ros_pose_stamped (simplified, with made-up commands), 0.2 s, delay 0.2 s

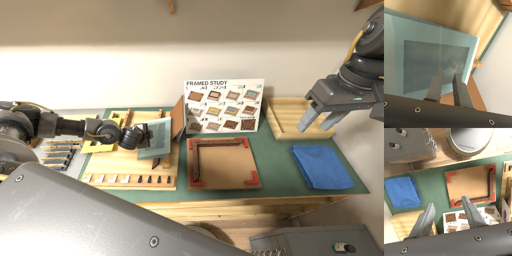R 450 -170 462, -1 0 -100, -42 91 0, 50. L 500 392 93, 63 11 -77, 68 38 62, 20. Base. Head 20 52. Camera 121 26 763, 58 21 -79, 34 -94 0
right_pose: {position: {x: 0.4501, y: -0.1700, z: 0.4615}, orientation: {x: 0.214, y: -0.977, z: 0.000, w: 0.003}}
right_gripper: {position: 0.0505}
left_pose: {position: {x: 0.4996, y: 0.3921, z: 0.0935}, orientation: {x: 0.506, y: 0.792, z: 0.229, w: 0.254}}
left_gripper: {position: 0.0195}
base: {forward: 0.0000, left: 0.0000, turn_left: 0.000}
head: {pan: 0.348, tilt: 0.907}

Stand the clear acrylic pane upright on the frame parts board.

right_pose: {position: {x: 0.4498, y: -0.1699, z: 0.4618}, orientation: {x: 0.214, y: -0.977, z: 0.000, w: 0.002}}
left_pose: {position: {x: 0.4747, y: 0.3631, z: 0.0937}, orientation: {x: 0.478, y: 0.767, z: 0.292, w: 0.313}}
head: {pan: 0.347, tilt: 0.907}
